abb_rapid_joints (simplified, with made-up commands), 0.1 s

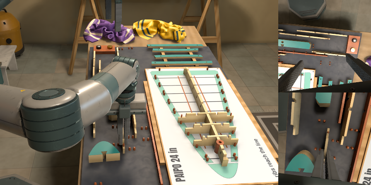R joints 120 57 -123 117 -79 77 -21, 523 -337 918, 0 -1 -100, 97 -25 0, 5. L joints 118 30 -99 84 -67 97 -126, 639 173 1105, 0 0 -100, 0 100 0, 128. Torso joints 618. Base. Camera 280 -1061 1620, 31 77 -56, 94 -34 4
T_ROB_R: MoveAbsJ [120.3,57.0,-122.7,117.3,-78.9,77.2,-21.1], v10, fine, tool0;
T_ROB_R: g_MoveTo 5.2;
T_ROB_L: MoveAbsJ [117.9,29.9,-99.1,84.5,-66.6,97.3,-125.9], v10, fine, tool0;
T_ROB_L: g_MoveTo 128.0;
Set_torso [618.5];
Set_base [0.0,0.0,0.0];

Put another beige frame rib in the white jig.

T_ROB_R: MoveAbsJ [120.1,56.8,-122.7,117.2,-79.0,77.2,-21.1], v10, fine, tool0;
T_ROB_R: g_MoveTo 0.0;
T_ROB_L: MoveAbsJ [117.9,29.9,-99.2,84.4,-66.6,97.3,-125.9], v10, fine, tool0;
